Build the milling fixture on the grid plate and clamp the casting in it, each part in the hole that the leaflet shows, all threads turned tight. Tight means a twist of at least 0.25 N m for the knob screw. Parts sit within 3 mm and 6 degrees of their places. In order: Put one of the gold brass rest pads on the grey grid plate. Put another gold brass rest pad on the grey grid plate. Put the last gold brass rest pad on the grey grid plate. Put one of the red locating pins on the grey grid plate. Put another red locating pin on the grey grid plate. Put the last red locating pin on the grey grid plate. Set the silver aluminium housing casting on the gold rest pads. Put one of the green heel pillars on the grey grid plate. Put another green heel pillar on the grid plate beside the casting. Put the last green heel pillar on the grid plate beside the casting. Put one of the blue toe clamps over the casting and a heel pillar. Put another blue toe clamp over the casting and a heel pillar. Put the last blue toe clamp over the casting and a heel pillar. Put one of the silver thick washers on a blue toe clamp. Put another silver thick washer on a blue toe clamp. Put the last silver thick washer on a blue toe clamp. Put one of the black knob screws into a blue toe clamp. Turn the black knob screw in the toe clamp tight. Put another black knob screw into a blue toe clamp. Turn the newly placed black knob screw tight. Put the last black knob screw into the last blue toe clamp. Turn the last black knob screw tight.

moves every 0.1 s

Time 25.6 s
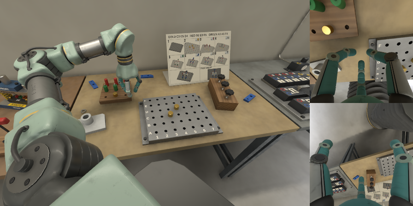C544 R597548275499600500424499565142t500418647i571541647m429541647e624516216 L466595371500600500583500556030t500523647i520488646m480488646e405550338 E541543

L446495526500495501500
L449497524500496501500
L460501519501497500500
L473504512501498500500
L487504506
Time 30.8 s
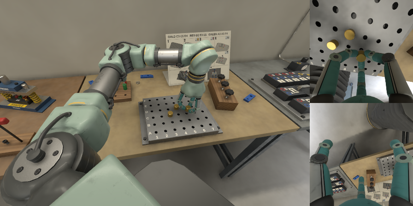C544 R597548275500600500424499565142t500418647i571541647m429541647e624515216 L536602349500600500556500583018t500517646i515491646m485491645e467550358 E541543

hold
L500499499
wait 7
L499499499
hold
hold
hold
hold
hold
hold
L499499500
L499501500499500499500
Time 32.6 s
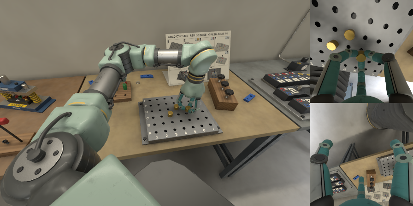C544 R597548275499600500424499565142t500418647i571541647m429541647e623515216 L536603349500600500557500582018t500517646i515491646m485491645e466550358 E541543

L499503500
L499504499
L499505499
L499505499
L499505499
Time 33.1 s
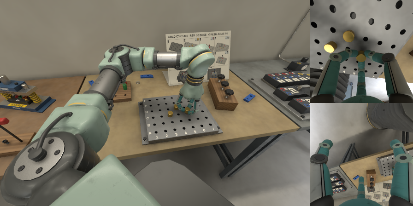C544 R597548275499600500424499565142t500418647i571541647m429541647e623515216 L536606349501600499556500583018t500517646i515491646m485491645e466552358 E541543

L499505499
L499505499
L499506499
Lt500495498i494503497m506504497
Lt500501500i501500500m500499500
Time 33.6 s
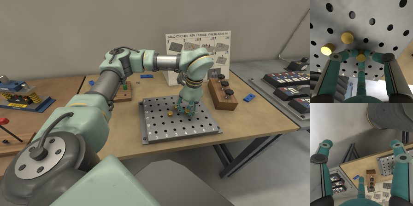C544 R597548275499600500424499565142t500418647i571541647m429541647e623515216 L536608349501600499557500582020t500518646i516491646m484491646e466554358 E541543

Lt500502500i502499500m499499500
Lt500503500i502499500m498499500
Li502499500m498499500
hold
Lt500501500i501499500
Lt500502500i501499500m499499500
L500494499i502499501m498499501
L500487499t500501501i501499501m499499501
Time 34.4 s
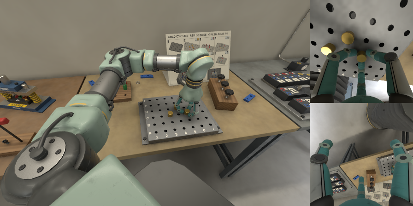C544 R597548275499600500424499565142t500418647i571541647m429541647e624515216 L536608349501600499556500583028t500522646i519489646m481489646e466554358 E541543

L495475503500499500500t500499500i499500500m501501500
L486463508500497500500t500494498i492505497m508505497
L473460516501494500500t500498499i497502499m504502499
L461464522500492500500t500493497i492505496m509505496
L451475528500489501500t500500501i499500500m501500500
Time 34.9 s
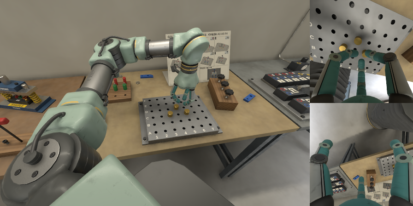C544 R597548275499600500424499565142t500418647i571541647m429541647e623515216 L527594354501600499551500586018t500518645i514492645m486492645e457545358 E541543

L447483532500488501500t500502502i503498502m496498502
L445490533500488501500
L445493533500488500500
L445496533500488500500
L445499532501488501500
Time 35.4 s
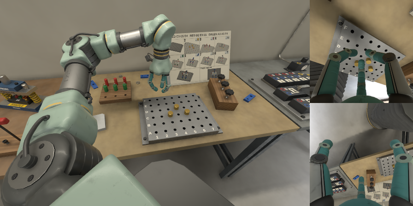C544 R597548275499600500424499565142t500418647i571541647m429541647e624515216 L505589368501600499535501594023t500520647i517490646m483490646e435544353 E541543

L446500532501488501500
L446501532501488501500
L446501533500488500500
L445502533500488500500
L445502533500488501500
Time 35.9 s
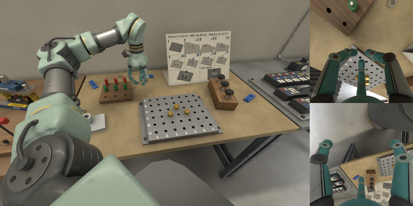C544 R597548275499600500424499565142t500418647i571541647m429541647e624515216 L477590385501600499515501599024t500520647i517490646m482490647e419546347 E541543

L446501532501488501500
L446501532501488501500
L446501532501488501500
L447502532501488501500
L450504530501489500500
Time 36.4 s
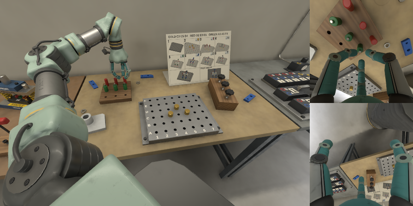C544 R597548275500600500424500565142t500418647i571541647m429541647e624515216 L451592401500600499495501600024t500520647i517490646m482490647e413547344 E541543

L460506523501491500500
L473508515
L487506507501498501500
L495503502
hold
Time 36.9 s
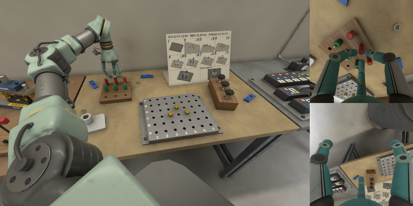C544 R597548275500600500424500565142t500418647i571541647m429541647e624515216 L439595408500600500487500599024t500520647i517490646m482490647e413548343 E541543

hold
L500498498500500500500
hold
L500498499
hold
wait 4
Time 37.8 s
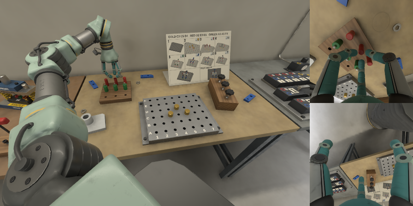C544 R597548275500600500424500565142t500418647i571541647m429541647e624515216 L439595408500600500487500599024t500520647i517490646m482490647e413548344 E541543

L500498498
hold
L501497498
hold
L501498498
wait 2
L500501498
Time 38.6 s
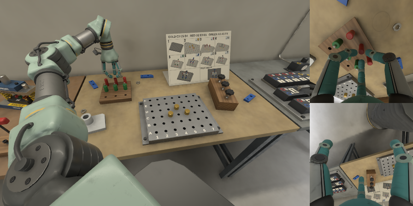C544 R597548275500600500424500565142t500418647i571541647m429541647e624515216 L439595408500600500487500599024t500520647i517490646m482490647e413548344 E541543

L501504498
L501510499
L501516499
L500517499
L500513498t500499500m501500500
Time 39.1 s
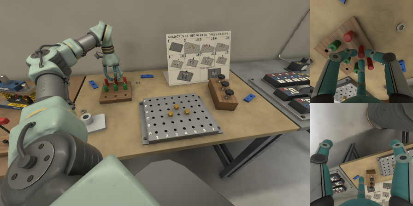C544 R597548275500600500424500565142t500418647i571541647m429541647e624515216 L439601408500600500487500599024t500520647i517490646m482490647e412550343 E541543

L500507498t500495500i496502500m504502500
L500503498
Lt500496498i495503498m505503498
Lt500490495i487508493m513507493
Lt500493496i491506495m509505495
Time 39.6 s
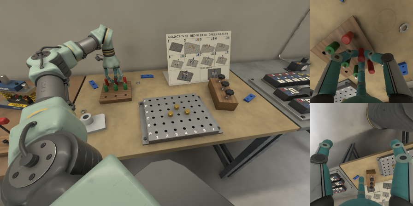C544 R597548275500600500424500565142t500418647i571541647m429541647e624515216 L439604408500600500487500599014t500515646i513492646m487493645e412551343 E541543

hold
Lt500492497i490506495m509505496
Lm509505495
L500494499
L500489499
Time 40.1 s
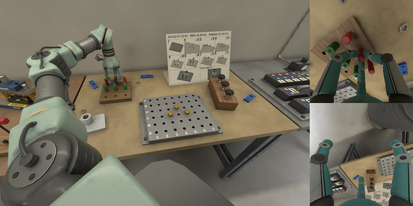C544 R597548275500600500424500565142t500418647i571541647m429541647e624515216 L439603408500600500487500599013t500515646i513492646m488493645e412551343 E541543

L502480498t500493497i491506495m508504496
L503470497t500494497i492506496m507504497
L512462491
L524458484t500493497i491506495m508505496
L537463476t500492496m509505495
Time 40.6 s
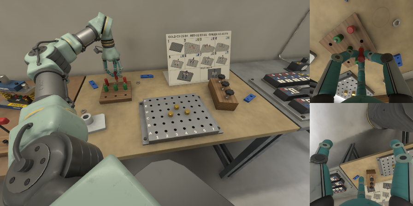C544 R597548275500600500424500565142t500418647i571541647m429541647e624515215 L444591406500600500487500599013t500515646i513492646m488493646e413547343 E541543

L545471472
L550481469t500493497m508505496
L553488467
L553494466
L553498466e520495510
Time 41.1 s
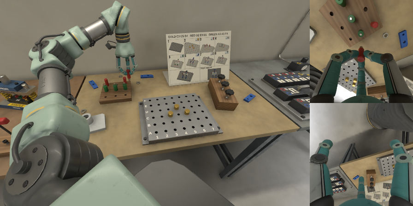C544 R597548275500600500424500565142t500418647i571541647m429541647e624515216 L466582392500600500487500599013t500515646i513492646m488493646e417544346 E541543

L553500467
L553500467i492506496m507504496
L553502467t500494497i493506496
L553504467
L552507467
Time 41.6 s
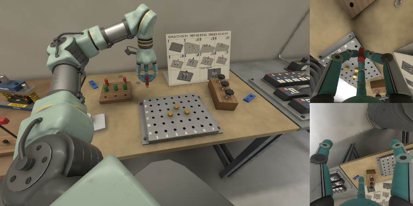C544 R597548275500600500424500565142t500418647i571541647m429541647e624515216 L491584378500600500487500599013t500515646i513493646m488493645e429543351 E541543

L551510468
L547517471
L541524474t500493497i491506495
L528526482
L514522490
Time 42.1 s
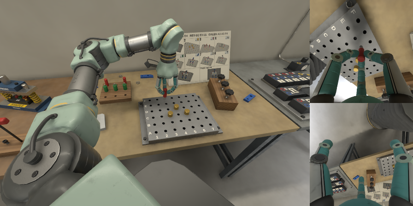C544 R597548275499600500424499565142t500418647i571541647m429541647e623515216 L512593366500600500487500599013t500515646i513493646m488493645e444548356 E541543

L504514496
hold
L499500499
hold
hold
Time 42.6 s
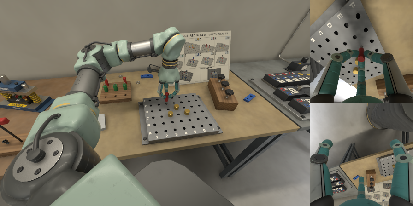C544 R597548275500600500424500565142t500418647i571541647m429541647e624515216 L513597365500600500487500599013t500515646i513493646m488493645e444551356 E541543

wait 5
L500499499
L501500498
L501502498
L500504498
L500505499
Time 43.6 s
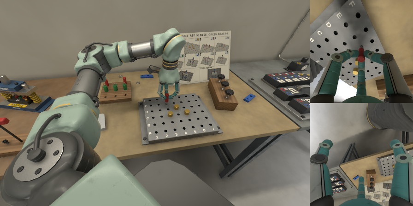C544 R597548275499600500424499565142t500418647i571541647m429541647e624515216 L513598365500600500487500599013t500515646i513493646m488493645e444551356 E541543

L499505499
L500503499
Lm507505496
hold
Lt500492496
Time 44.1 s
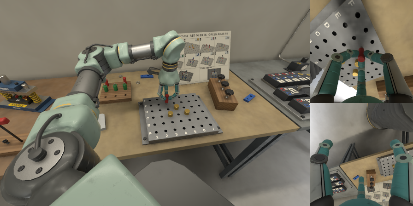C544 R597548275500600500424499565142t500418647i571541647m429541647e624515216 L513600365500600500487500599013t500515646i513493646m488494645e444552357 E541543

hold
hold
L499502498t500485492i482511488m516510489
L499504498t500477486i473517479m526516480
L499506499t500476486i472517478m527516479
L500507499
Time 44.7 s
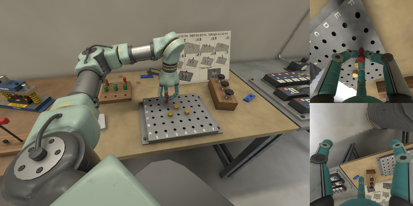C544 R597548275499600500424499565142t500418647i571541647m429541647e624515216 L513601365500600500487500599011t500514645i512493645m489494644e444553357 E541543

L500508499
L500508499
L499509499
L499507498
L499505498
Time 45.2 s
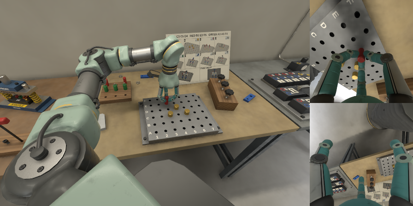C544 R597548275500600500424499565142t500418647i571541647m429541647e624515216 L513603365500600500487500599011t500514645i512493645m489494644e444554357 E541543

Lt500487493i484511490m516509490
L499502499t500499499i498501499m502501499
L499499499t500501500i501499500m499499500
Lt500502500i502499500m498499500
Lt500502500i502499500
L500499498
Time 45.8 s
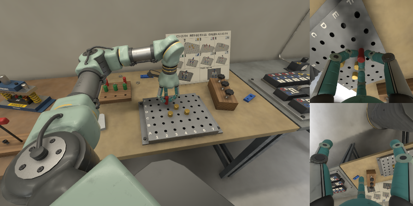C544 R597548275499600500424500565142t500418647i571541647m429541647e624515216 L513603365500600500487500599017t500517646i515491645m486493645e444554356 E541543

hold
hold
L500491499
L499481499
L498465500
L495451502
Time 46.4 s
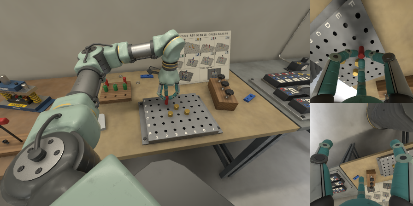C544 R597548275500600500424500565142t500418647i571541647m429541647e624515216 L513599365500600500487500599018t500518646i515491645m486493645e444551356 E541543

L490442507t500501500m499499500
L482441513t500502501i501499501m497498501
L470451521i502499501
L460463529t500502501m497498502
L452481535
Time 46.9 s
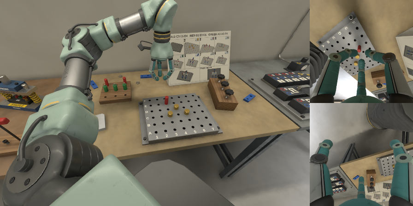C544 R597548275499600500424499565142t500418647i571541647m429541647e624515216 L503574373500600500487500599022t500519646i517490646m484491646e438537353 E541543

L449496537
L449510537
L450517537m500499500
L451521537
L452523536
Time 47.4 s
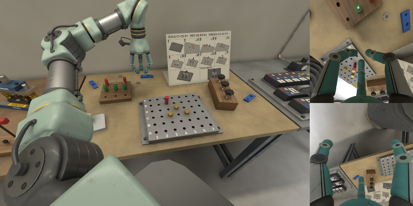C544 R597548275500600500424500565142t500418647i571541647m429541647e624515216 L479578391500600499487501599024t500520647i517490646m483490647e426539349 E541543

L452524535
L452524535
L454524533
L459524530
L470521521
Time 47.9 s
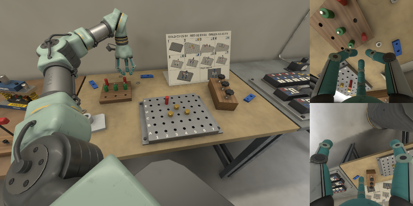C544 R597548275500600500424500565142t500418647i571541647m429541647e624515216 L459589405500600499487501599024t500520647i517490646m483490647e421544348 E541543

L482516513
L492508505
hold
hold
hold
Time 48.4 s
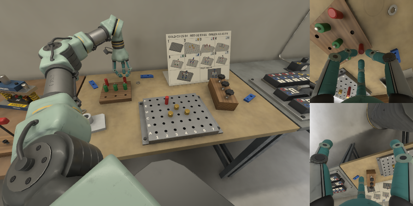C544 R597548275500600500424500565142t500418647i571541647m429541647e624515216 L452595410500600500487500599024t500520647i517490646m483490647e421546348 E541543

hold
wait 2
L500503498
L500508498
L500515498
L500518499
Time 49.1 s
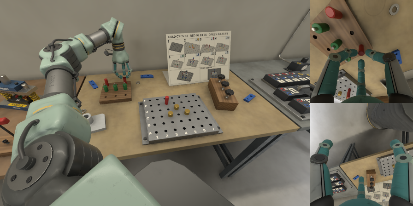C544 R597548275500600500424500565142t500418647i571541647m429541647e624515216 L453598410500600500487500599024t500520647i517490646m483490647e420547348 E541543

L500516499
L500510499t500496500i497502500m504503500
L500505498t500495500i496502500
Lt500497500i498501500m502501500
L500500498t500494497i493504497m508505496
